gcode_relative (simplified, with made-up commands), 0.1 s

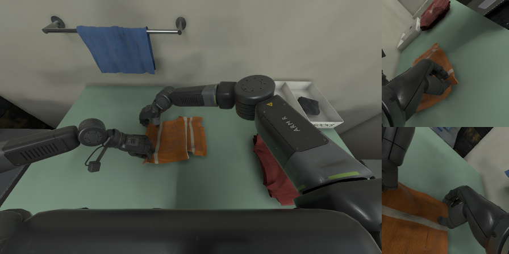R 452 205 30, 0 2 -100, 14 99 2, 40, tips 15 19 125, 21 74 125, 4 74 125, -12 75 122, -28 77 109. L 278 197 46, 0 0 -100, -10 100 0, 0, tips 19 -45 122, 22 -61 126, 4 -55 125, -13 -51 122, -28 -53 110. Base. Head 0 54. Camera 82 3 575, 55 0 -84, 0 -100 0

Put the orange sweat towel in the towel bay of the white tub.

T1 G91 G1 X-0.8 Y-0.2 Z-3.8 A0.0 B0.0 C0.0 S40.0
